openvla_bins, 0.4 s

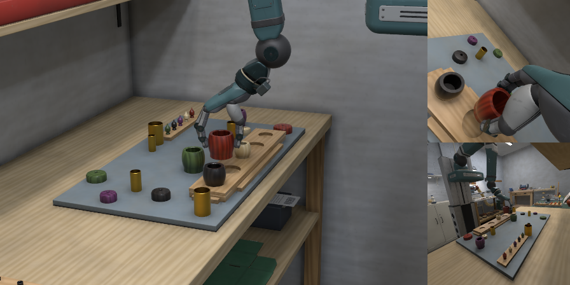R 16 -3 1600, 2 94 33, -98 -5 20, 54, tips 15 12 124, 24 80 126, 6 80 125. Base. Camera 623, -2 -95 -33

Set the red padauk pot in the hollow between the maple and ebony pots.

138 133 130 127 130 128 103 128 128 128 128 128 128 128 128 128 128 128 128
